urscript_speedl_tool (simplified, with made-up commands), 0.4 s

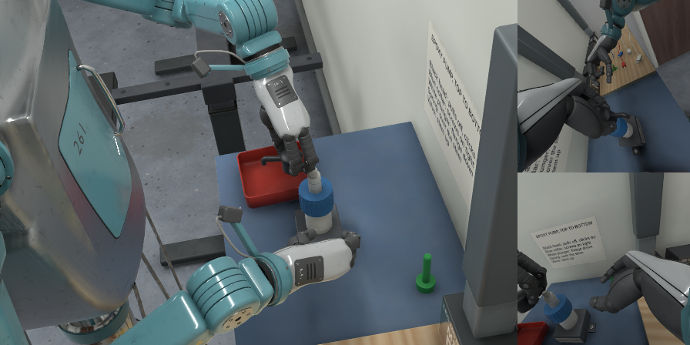R -3 782 615, 12 57 81, 99 0 -14, 20, tips 15 22 125, 16 71 125, 6 44 74. L -50 753 743, 1 100 0, -49 1 87, 23, tips 16 -28 124, 21 -66 125, 4 -66 125. Camera 955, -9 72 69, 99 13 0

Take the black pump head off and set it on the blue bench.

right: speedl(in_tool([0.000, 0.000, 0.000, 0.00, 0.00, 0.00]), a=5)
right: rq_move(201)
right: set_thumb([0.000, 0.000, 0.000])
right: set_index([0.000, 0.000, 0.000])
right: set_middle([0.000, 0.000, 0.000])
left: speedl(in_tool([0.054, 0.039, 0.125, -0.01, 0.01, 0.69]), a=5)
left: rq_move(231)
left: set_thumb([-0.002, 0.007, 0.002])
left: set_index([-0.001, -0.005, 0.002])
left: set_middle([0.001, -0.003, 0.001])
